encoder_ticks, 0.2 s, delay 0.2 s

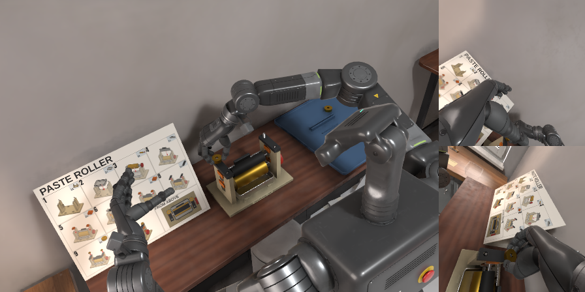R joints 114 8 -95 77 109 -55 -1, 504 126 164, -1 0 -100, 36 93 -1, 22, tips 15 28 124, 21 64 125, 4 65 125, -13 59 121, -28 61 109. L joints 37 37 54 129 86 -92 86, 355 366 360, 47 -88 7, -88 -47 -3, 96, tips 15 12 123, 21 -106 124, 4 -106 125, -13 -107 122, -28 -104 102. Torso joints 227. Base. Camera -253 456 1002, 66 -30 -69, -51 -85 -11
3349,2145,969,2927,3287,1418,2038,22,15,28,124,21,64,125,4,65,125,-13,59,121,-28,61,109,2470,2471,2658,3518,3032,1001,3031,96,15,12,123,21,-106,124,4,-106,125,-13,-107,122,-28,-104,102,227,0,0,2048

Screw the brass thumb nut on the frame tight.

3532,2060,789,3021,3110,1415,2780,6,16,38,122,21,58,123,4,60,124,-13,59,122,-28,62,109,2472,2475,2657,3518,3032,1002,3034,96,15,12,123,21,-106,124,4,-106,125,-13,-107,122,-28,-104,102,225,0,0,2048
